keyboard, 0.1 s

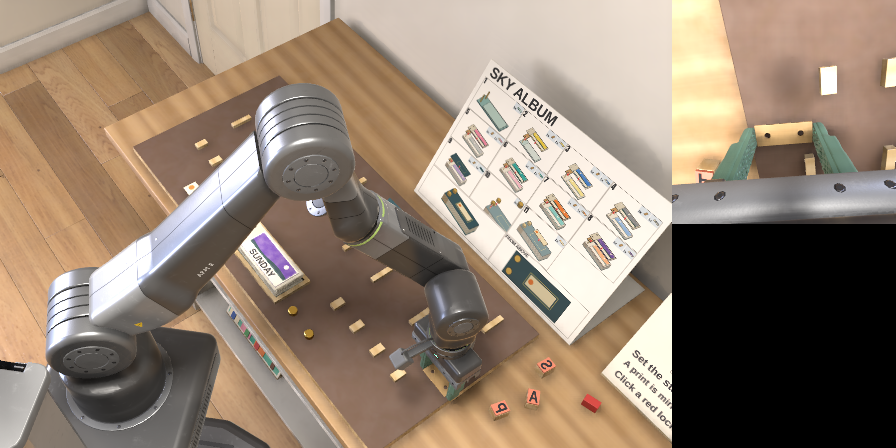R 169 1179 575, 0 100 0, -56 0 83, 58. Base. Camera 1208, 0 80 60, 100 0 0

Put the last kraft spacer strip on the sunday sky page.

> a1 r7 w1 x6
